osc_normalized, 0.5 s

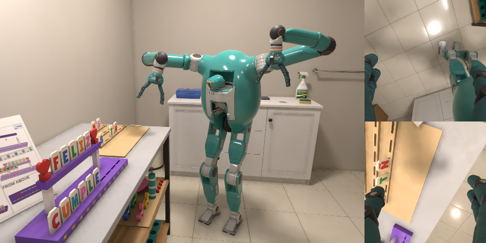R 480 -268 210, 21 -20 -96, -71 64 -29, 122, tips 0 -69 148, 12 68 149, -12 70 148. L 272 354 325, 0 0 -100, 0 -100 0, 126, tips 0 75 145, 12 -74 147, -12 -74 147. Base. Camera 1597 694 488, -80 -53 -27, -55 83 0

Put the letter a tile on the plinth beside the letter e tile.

[-0.027, -0.115, -0.057, 0.014, 0.015, 0.107, -0.71, 0.000, 0.075, -0.008, 0.000, -0.075, -0.007, 0.000, -0.076, -0.004, 0.000, 0.000, 0.000, 0.000, 0.000, 0.000, -1.00, 0.000, 0.000, 0.000, 0.000, 0.000, 0.000, 0.000, 0.000, 0.000, 0.000, 0.000, 0.000]
